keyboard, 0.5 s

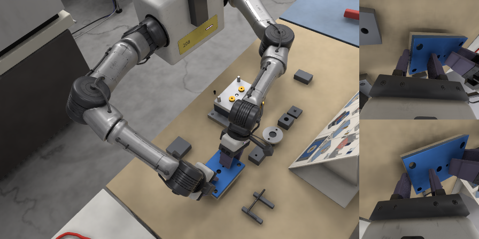R -50 906 421, 29 91 31, 62 -42 66, 43. L 26 909 502, -28 91 -30, -62 -42 -67, 43. Base. Camera 967, -12 80 59, 99 15 0

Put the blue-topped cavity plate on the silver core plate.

R> d19 r71 w61 x2 L> d18 r72 w61 x2
